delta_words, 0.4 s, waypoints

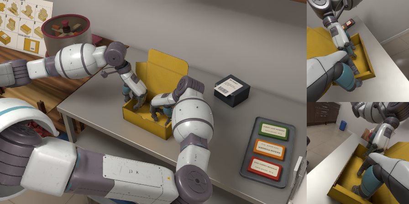R 15 1061 1078, -1 100 1, -81 -1 59, 22, tips 22 28 153, 22 87 155, 9 55 93. L -113 1037 1157, -19 98 9, -91 -21 37, 0, tips 21 -44 153, 24 -75 154, 9 -55 86. Base. Camera 1085, -1 66 75, 100 2 0

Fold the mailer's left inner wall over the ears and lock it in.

R right 2 down 20 near 3 tipleft 1 open 9t500491501i499500500m500500500 L down 7 away 3 tipnear 1 close 1t504471489i504525490m500500494 B500500500
